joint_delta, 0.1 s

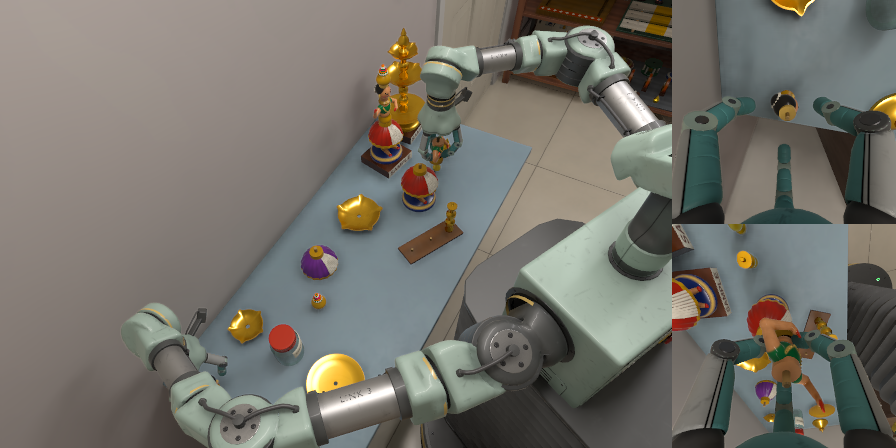R joints 99 22 -90 89 -119 113 52, 522 -74 197, 0 0 -100, -93 36 0, 20, tips 0 -17 146, 16 9 146, -16 9 146. L joints 108 79 -120 71 -111 95 -151, 404 646 89, -1 0 -100, -39 -92 0, 74, tips 0 46 147, 39 -22 147, -39 -22 146. Torso joints 307. Base. Camera -74 477 1048, 54 -23 -81, -53 -84 -11

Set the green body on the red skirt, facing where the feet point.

R495467511452488513597485t500509496i487493493m514494493 L500500500500500500500501t500500500i500500500m500500500 B500500500
